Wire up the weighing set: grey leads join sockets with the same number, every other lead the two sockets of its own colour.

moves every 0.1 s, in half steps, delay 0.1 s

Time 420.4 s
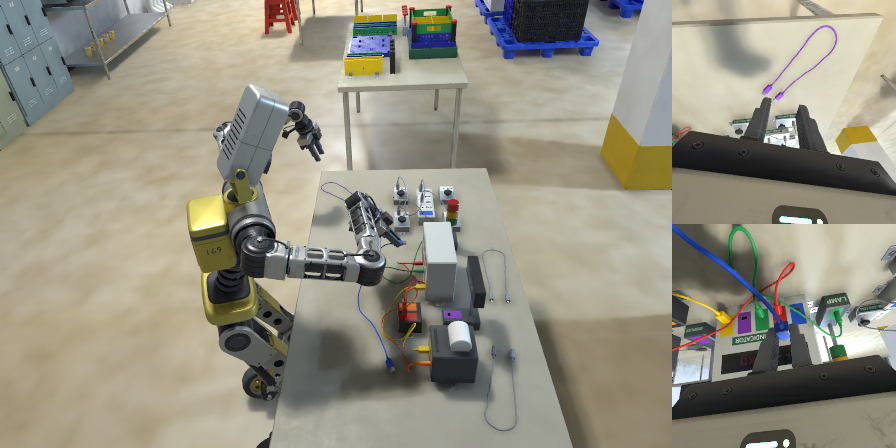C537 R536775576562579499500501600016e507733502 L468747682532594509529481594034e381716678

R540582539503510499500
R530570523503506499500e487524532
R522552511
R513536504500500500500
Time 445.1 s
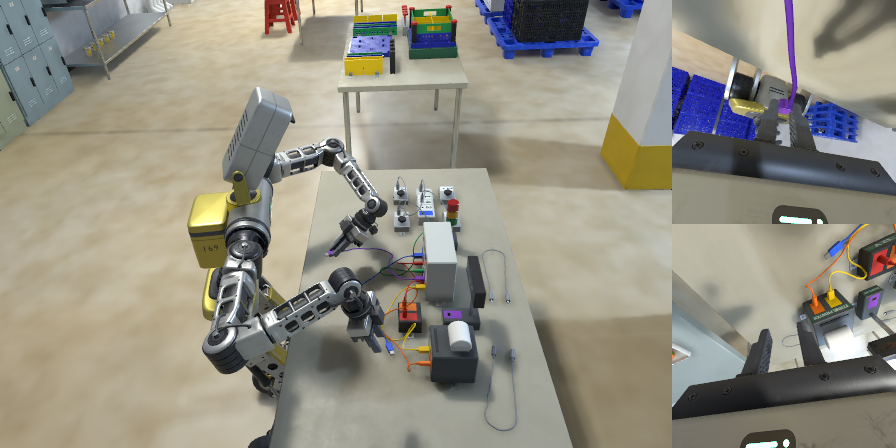C537 R508746445533594501525490596034e424714421 L479779571429566476532501405016e484722644

B505499437
B504500446
B503500458
B502500473
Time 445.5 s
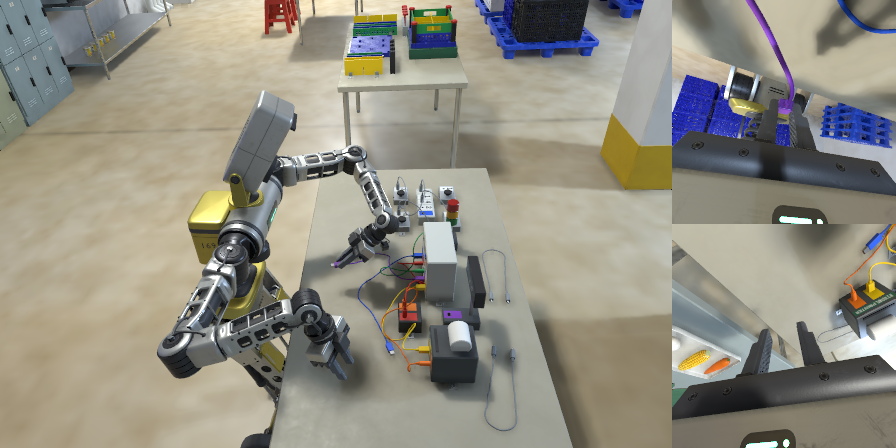C537 R490746429533594496541490591034e401714421 L484779559426566489515501401016e502722628

R502500501 B501500488
R503500503 L501500503498498499500
hold
hold
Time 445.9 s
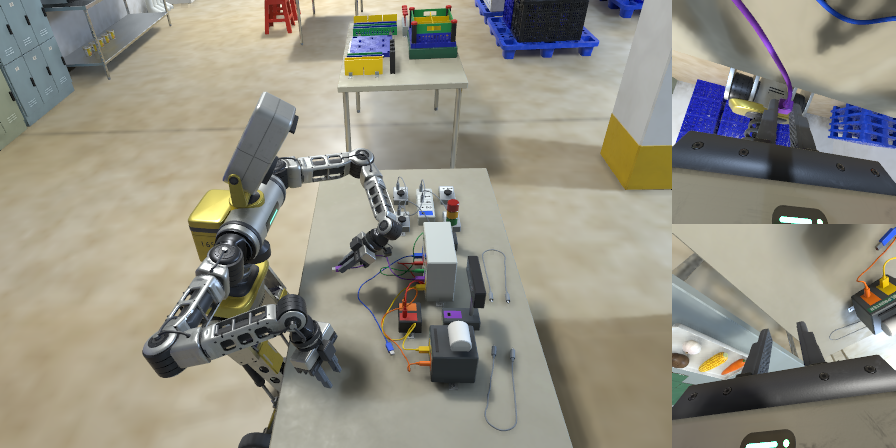C537 R482746424533594493547490588034e395714421 L485779554425566494509501400016e506722623

hold
L515490492
L532480485499500497500
L556470472498500487500
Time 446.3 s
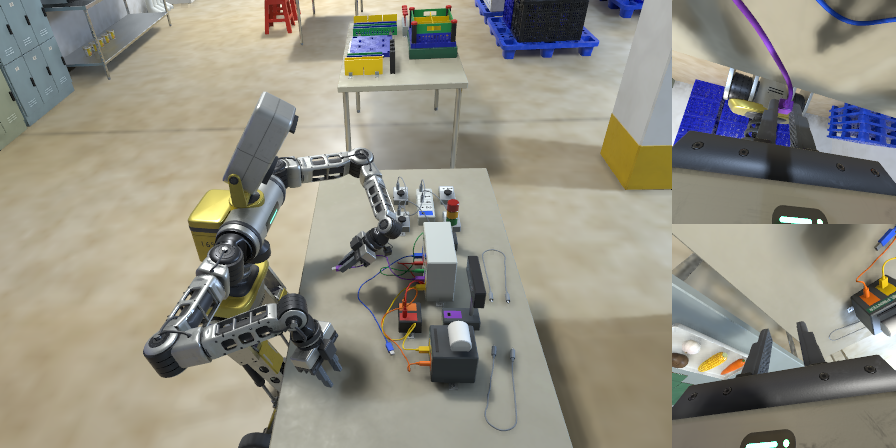C537 R483746424532594493547490588034e396714421 L485779554425566493510500400016e506722623

L573462463499500477500e513466460
L587460455498502468500e510450451
L590464452498502461500
L589468447497502457500
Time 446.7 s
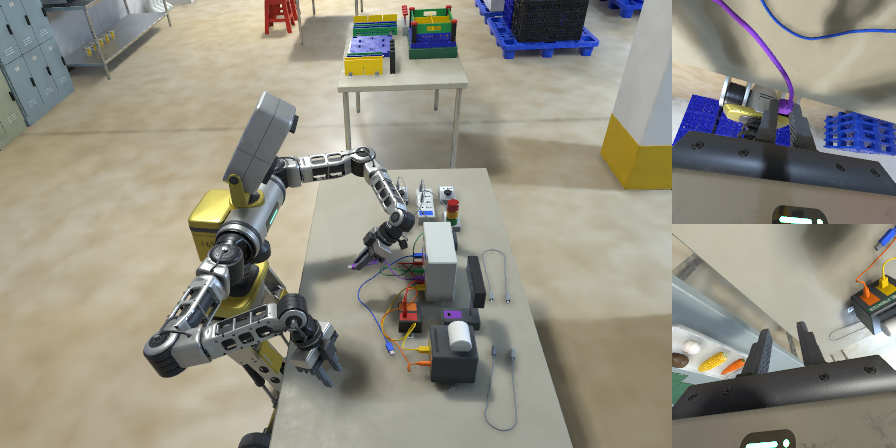C537 R483746424532594493547490588034e396714421 L498772548434575493509498400016e508715615

L586472444496502454500
L585476440497502453500e497458444
L582482437498502449500e495458439
L578490431500504449500e490466435
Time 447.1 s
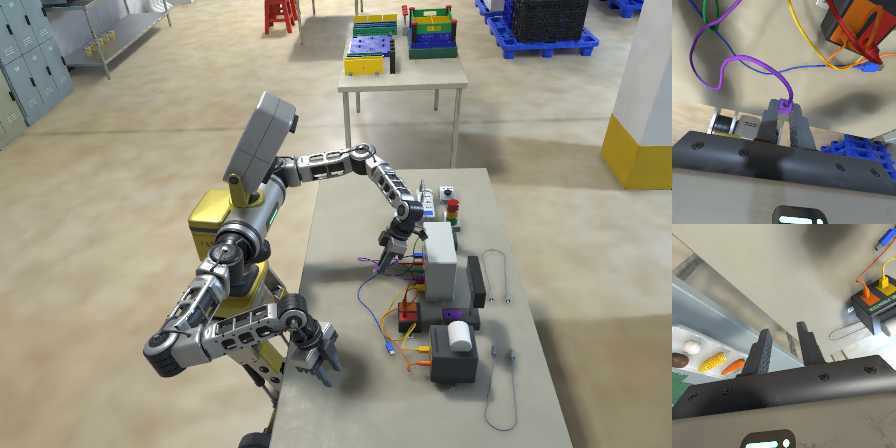C537 R483746424532594493547490588034e396714421 L517765536460591492506494400016e509706604

L576496430500504449500
L579500434500504449500
L585500442501504448500
L596502458501504448500e487494449
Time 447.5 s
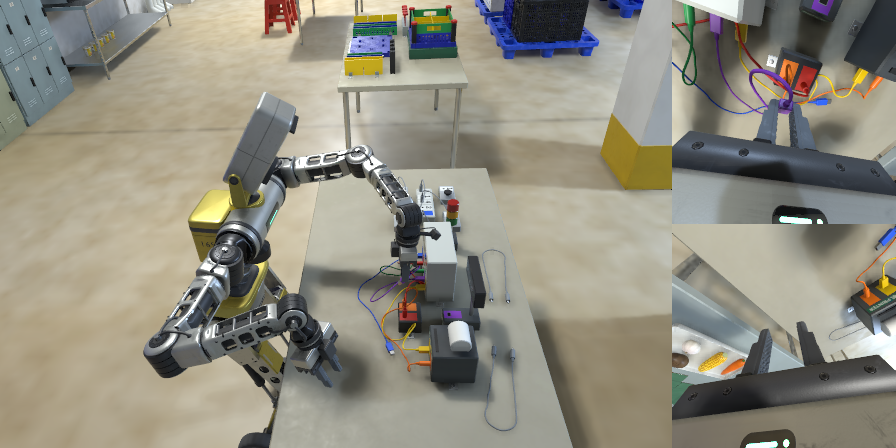C537 R483746424532594493547490588034e396714421 L536763520500600493500493400016e506701589

L606502474502502450500e487496458
L611504484501502452500
L606514487503502453500
L580540493504502455500
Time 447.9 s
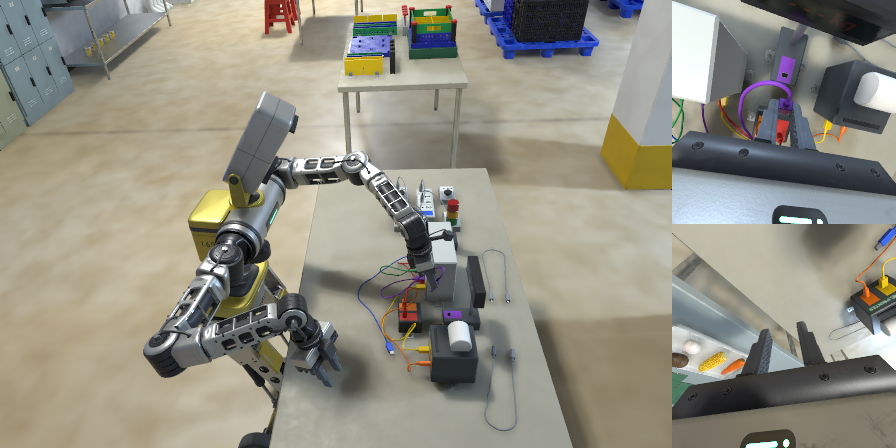C537 R483746424533594493547490588034e396714421 L555763514532595494496495400016e504701579

L549562497503502459500
L518572502502502469500
L497568503503502478500
L492552504502502488500e504526501
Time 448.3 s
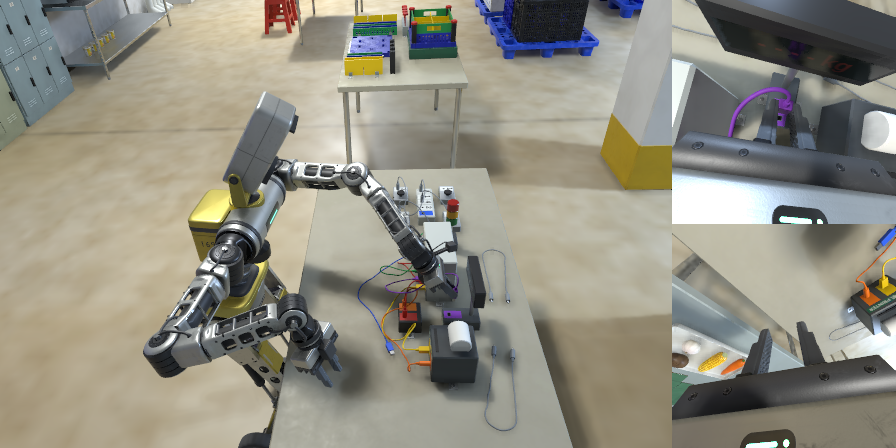C537 R483746424532594493547490588034e396714421 L570773512561579495493499400016e503708575

L495536503e504524501
L499520502500500500500e501516503
hold
hold
